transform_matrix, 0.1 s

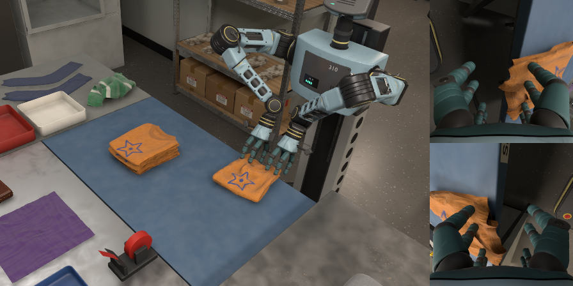R 396 -69 0, 51 9 -85, -85 -10 -52, 85, tips 19 -50 131, 19 51 131, -19 51 131, -19 -51 131. L 376 38 1, 52 4 -85, 85 9 52, 85, tips 19 50 131, 19 -50 131, -19 -50 131, -19 50 131. Base. Camera 1422 650 994, -59 -53 -60, -70 71 7
right matrix: 0.129 -0.849 0.512 0.396 -0.991 -0.098 0.087 -0.069 -0.024 -0.519 -0.855 0.000; gripper: 0.085; thumb: 0.019 -0.050 0.131; index: 0.019 0.051 0.131; middle: -0.019 0.051 0.131; ring: -0.019 -0.051 0.131
left matrix: -0.099 0.848 0.520 0.376 0.995 0.094 0.036 0.038 -0.018 0.521 -0.853 0.001; gripper: 0.085; thumb: 0.019 0.050 0.131; index: 0.019 -0.050 0.131; middle: -0.019 -0.050 0.131; ring: -0.019 0.050 0.131
base: 0.000 0.000 0.000

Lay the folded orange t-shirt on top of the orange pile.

right matrix: 0.129 -0.845 0.519 0.396 -0.991 -0.099 0.086 -0.070 -0.021 -0.525 -0.851 -0.004; gripper: 0.084; thumb: 0.019 -0.051 0.131; middle: -0.019 0.050 0.131; ring: -0.019 -0.051 0.132
left matrix: -0.099 0.844 0.527 0.375 0.995 0.097 0.031 0.038 -0.025 0.527 -0.850 -0.003; gripper: 0.084; thumb: 0.019 0.051 0.131; index: 0.019 -0.051 0.131; middle: -0.019 -0.051 0.131
